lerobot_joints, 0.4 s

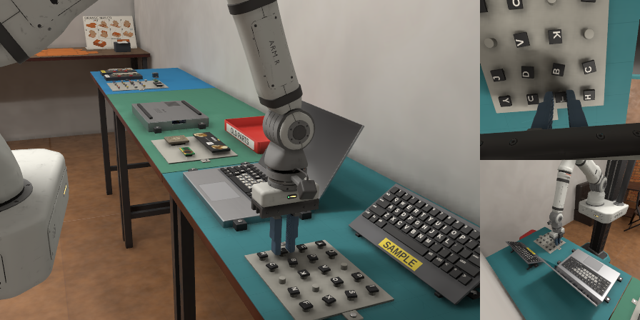R joints -8 50 111 0 19 -90, 540 70 823, 0 0 -100, -99 -15 0, 18. Torso joints 583. Base. Camera 275 -680 1256, 22 92 -32, 97 -23 1
{"j1.pos": -8.3, "j2.pos": 49.6, "j3.pos": 111.4, "j4.pos": -0.2, "j5.pos": 19.2, "j6.pos": -90.0, "grip.pos": 16, "t1.pos": 583.2, "forward.pos": 0.0, "left.pos": 0.0, "turn_left.pos": 0.0}

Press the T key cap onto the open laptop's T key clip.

{"j1.pos": -8.3, "j2.pos": 49.3, "j3.pos": 111.4, "j4.pos": -0.2, "j5.pos": 19.5, "j6.pos": -89.5, "grip.pos": 9, "t1.pos": 583.2, "forward.pos": 0.2, "left.pos": 0.0, "turn_left.pos": 0.0}
